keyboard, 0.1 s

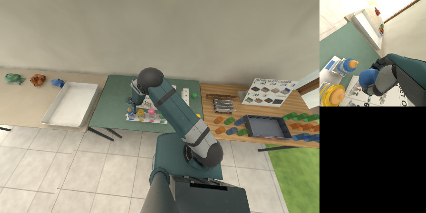R -232 816 462, 12 95 28, -92 0 40, 46, tips 15 16 124, 24 77 126, 7 78 125. Base. Camera 1037, 0 88 47, 100 0 0

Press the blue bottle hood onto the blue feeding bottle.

> a14 f9 s7 q1 x15
